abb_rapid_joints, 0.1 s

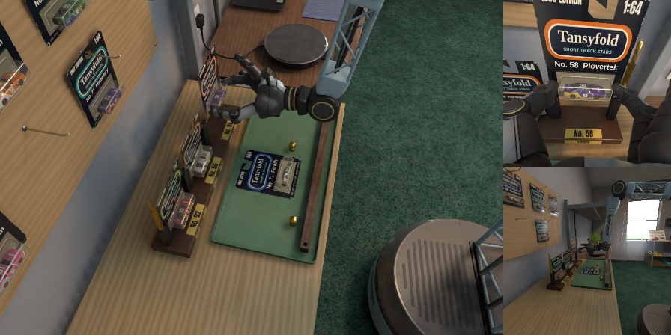R joints 23 71 9 103 -14 -73 83, 888 -188 942, 98 -10 -16, -10 -99 1, 86, tips 0 -58 175, 30 126 155, 0 51 179, -30 126 156. Torso joints 676. Base. Camera 682 560 1700, 10 -56 -82, -99 -15 -2
MoveAbsJ [23.5,71.2,8.7,103.2,-13.6,-72.9,82.5], vmax, fine, tool0;
g_MoveTo 86.0;
Set_thumb [0.0,-58.3,175.3];
Set_index [30.3,126.1,155.5];
Set_middle [0.0,50.9,179.4];
Set_ring [-30.3,126.1,155.5];
Set_torso [675.8];
Set_base [0.0,0.0,0.0];

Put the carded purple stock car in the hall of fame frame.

MoveAbsJ [23.2,72.3,8.6,101.2,-12.9,-71.7,82.1], vmax, fine, tool0;
g_MoveTo 71.1;
Set_thumb [0.0,-50.7,175.4];
Set_index [30.3,126.2,155.4];
Set_middle [0.0,40.5,178.5];
Set_ring [-30.3,125.7,156.0];
